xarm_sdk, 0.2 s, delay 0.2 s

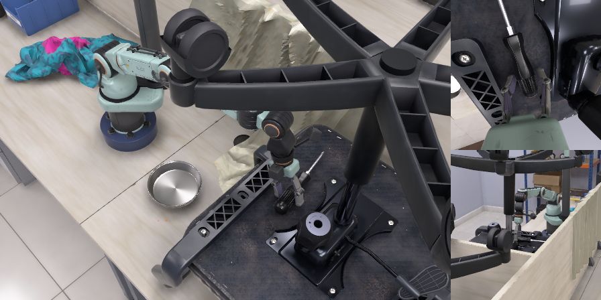R 399 427 1008, 18 19 -97, 59 77 26, 40. Camera 910 288 1828, -61 1 -79, 1 100 0
arm.set_servo_cartesian([398.6, 427.3, 1007.9, 164.9, 1.2, 142.1])
arm.set_gripper_position(371)

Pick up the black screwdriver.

arm.set_servo_cartesian([397.6, 426.4, 1013.1, 164.9, 1.2, 142.1])
arm.set_gripper_position(1)
